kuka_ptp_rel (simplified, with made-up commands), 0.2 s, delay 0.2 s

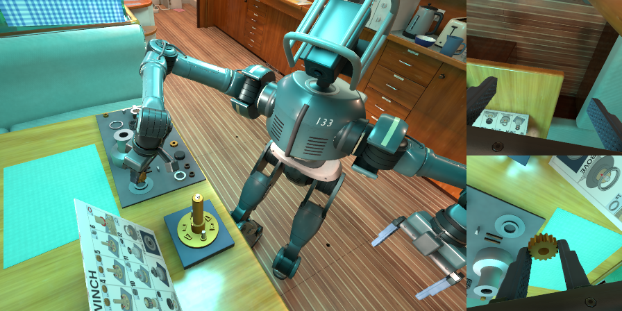R joints 120 44 -115 98 -87 95 -59, 494 -287 230, 11 -32 -94, 95 31 0, 33. L joints 90 100 -64 131 107 -89 4, 317 358 253, 29 -17 -94, 50 86 -1, 110. Torso joints 281. Base. Camera 751 174 772, -62 -39 -68, -60 80 9

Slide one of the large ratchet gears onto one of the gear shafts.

R: PTP_REL {A1 -0.25, A2 -8.09, A3 2.84, A4 -2.12, A5 4.94, A6 2.69, A7 10.67}
R: GRIP(0.5)
